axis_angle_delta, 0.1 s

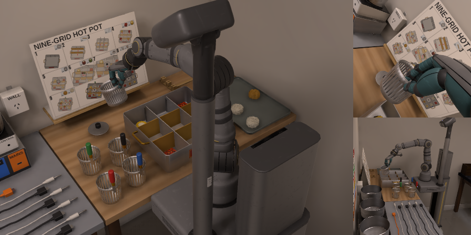R 508 85 260, 8 3 -100, 93 36 8, 0, tips 12 35 104, 20 45 105, 4 44 105. Base. Camera -649 624 1109, 65 -44 -62, -58 -81 -3

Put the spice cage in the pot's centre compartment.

position: -3.5 -6.1 -2.3; rotation: -0.01 0.00 1.00 7.0; gripper: 0.0; thumb: 0.3 1.3 -0.5; index: -0.2 -0.8 -0.4; middle: 0.0 -0.8 -0.4
base: 0.0 0.0 0.0
